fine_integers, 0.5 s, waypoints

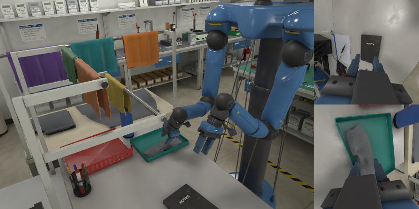R 459 -203 88, 7 -48 -87, -10 -87 47, 41. L 506 124 229, 49 -3 -87, -87 4 -49, 40. Base. Camera 1057 674 834, -48 -76 -45, -83 56 -5
45896,-20252,8784,26367,-1111,1302,4150,50604,12391,22943,-18901,19882,-5337,4050,0,0,0

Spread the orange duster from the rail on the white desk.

45011,-18132,15180,27384,-1660,5125,4150,50627,12393,23161,-18900,19881,-5338,4050,-3,-2,0
